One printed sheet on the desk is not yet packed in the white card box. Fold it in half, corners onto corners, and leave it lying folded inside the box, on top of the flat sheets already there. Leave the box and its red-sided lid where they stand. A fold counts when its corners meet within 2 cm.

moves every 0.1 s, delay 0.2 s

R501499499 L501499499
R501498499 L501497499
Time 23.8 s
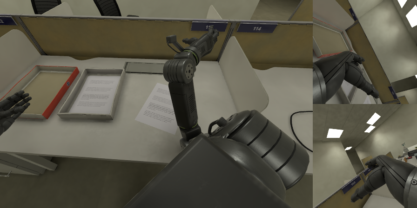C551 R537554373502515599592461505081t513490603i518589604m503590605r489590602l476588586e535623296 L397576315577484562559478422081t513510603i518411604m503411605r489410602l476412586e415615214

R501493499e500493500 L501493499e500493501
R500486499e500486500 L500486499e500486501
R500478499e499479500 L500479499e500479501
R501473499e498475503 L501473499e499475501
R501469499e497473506 L501468499e497473502
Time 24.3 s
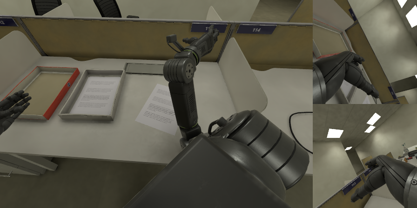C552 R537554373502515599592461505081t513490603i518589604m503590605r489590602l476588586e535623297 L397576315577484562559478422081t513510603i518411604m503411605r489410602l476412586e415616214

R501470499e498473505 L500470499e498473502
R500473499e499474502 L500473499e499474501
R500474499e500475500 L500475499e500475500
R501474499e500475500 L501474499e500475500
R501476499e500475499 L501475499e500475500
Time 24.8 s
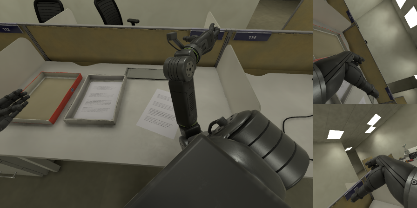C552 R537552373502515599592461505081t513490603i518589604m503590605r489590602l476588586e535623298 L397575315577484562559478422081t513510603i518411604m503411605r489410602l476412586e414615214

R501476499e500476499 L501475499e500475501
R500476499e500476499 L501476499e500475501
R500474498e500475501 L500474499e500475501
R500475498e500475500 L500475499e500475501
R501475499e500475500 L500475499e500475501
